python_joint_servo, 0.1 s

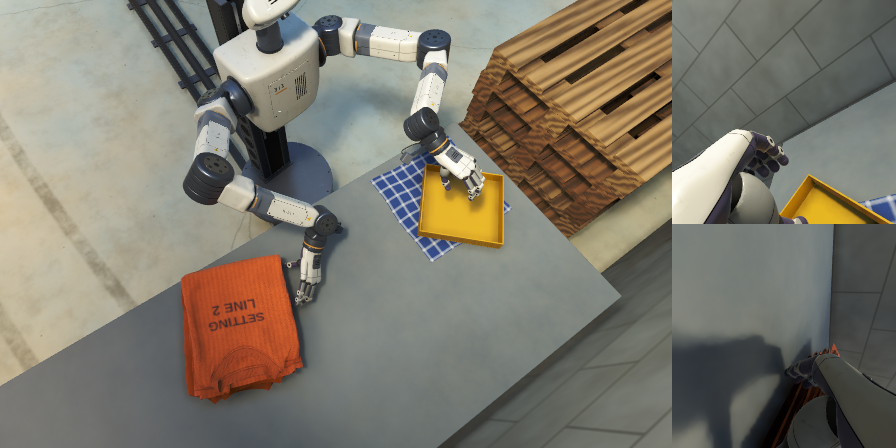R joints -60 146 37 99 65 -84 64, 569 -381 828, -30 -67 -68, 94 -32 -11, 96, tips 15 -12 123, 21 106 124, 4 106 125, -13 106 122, -36 116 94. L joints 101 28 -88 87 41 -74 72, 728 113 1002, 42 5 -91, -90 -12 -42, 60, tips 15 -9 124, 21 -84 125, 4 -84 125, -12 -85 122, -28 -87 109. Torso joints 530. Base. Camera 881 -526 2006, -28 29 -91, 68 73 2
right.servo_j([-1.049, 2.548, 0.654, 1.726, 1.143, -1.459, 1.115])
right.gripper.move(0.096)
right.move_thumb(0.015, -0.012, 0.123)
right.move_index(0.021, 0.106, 0.124)
right.move_middle(0.004, 0.106, 0.125)
right.move_ring(-0.013, 0.106, 0.122)
right.move_little(-0.036, 0.116, 0.094)
left.servo_j([1.759, 0.495, -1.533, 1.521, 0.723, -1.286, 1.256])
left.gripper.move(0.060)
left.move_thumb(0.015, -0.009, 0.124)
left.move_index(0.021, -0.084, 0.125)
left.move_middle(0.004, -0.084, 0.125)
left.move_ring(-0.012, -0.085, 0.122)
left.move_little(-0.028, -0.087, 0.109)
torso.move(0.530)
base.move(0.000, 0.000, 0.000)

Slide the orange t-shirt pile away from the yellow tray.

right.servo_j([-1.047, 2.535, 0.636, 1.741, 1.125, -1.457, 1.115])
right.move_middle(0.005, 0.106, 0.125)
right.move_ring(-0.013, 0.107, 0.122)
right.move_little(-0.036, 0.117, 0.092)
